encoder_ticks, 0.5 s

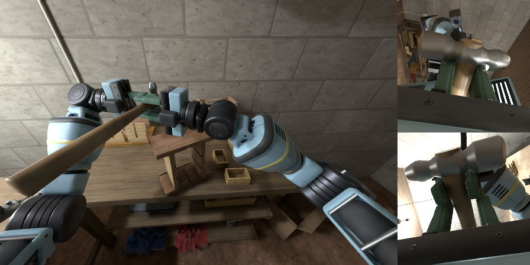R joints 95 18 -56 105 61 -29 -78, 534 118 1191, 35 94 3, 1 3 -100, 33. L joints 87 11 -9 74 114 -96 -138, 552 91 1193, -27 -96 1, 0 1 100, 25. Torso joints 409. Base. Head -4 35. Camera 201 -6 1332, 82 -6 -57, -7 -100 0
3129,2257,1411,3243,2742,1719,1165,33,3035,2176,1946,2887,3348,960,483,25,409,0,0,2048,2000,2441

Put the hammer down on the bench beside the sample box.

3129,2257,1411,3244,2741,1718,1166,0,3037,2176,1946,2888,3348,961,485,0,409,0,0,2048,2002,2441
